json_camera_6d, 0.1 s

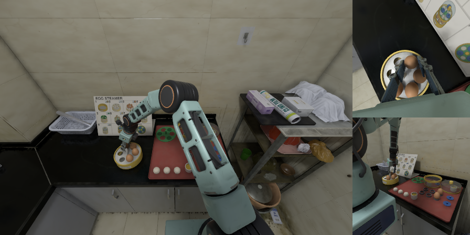R -329 179 831, -39 61 69, 27 -64 72, 41. Base. Camera 763, 0 -75 -66
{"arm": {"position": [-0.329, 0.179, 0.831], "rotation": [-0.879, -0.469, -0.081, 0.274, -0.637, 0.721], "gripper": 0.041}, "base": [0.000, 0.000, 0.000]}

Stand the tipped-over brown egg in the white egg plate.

{"arm": {"position": [-0.328, 0.183, 0.836], "rotation": [-0.879, -0.469, -0.081, 0.274, -0.638, 0.720], "gripper": 0.037}, "base": [0.000, 0.000, 0.000]}
